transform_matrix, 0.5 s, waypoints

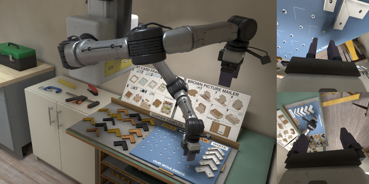R 584 -35 589, 0 0 -100, 0 -100 0, 94. L 463 101 92, 1 1 -100, 71 -71 0, 32. Base. Camera 732 -906 902, -46 78 -43, 84 53 7
right matrix: 1.000 0.000 0.000 0.584 0.000 -1.000 0.000 -0.035 0.000 0.000 -1.000 0.589; gripper: 0.094
left matrix: 0.708 0.706 0.006 0.463 0.706 -0.708 0.010 0.101 0.012 -0.003 -1.000 0.092; gripper: 0.032
base: 0.000 0.000 0.000

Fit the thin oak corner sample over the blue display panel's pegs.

left matrix: 0.707 0.707 0.000 0.264 0.707 -0.707 0.010 0.085 0.007 -0.007 -1.000 0.092; gripper: 0.024
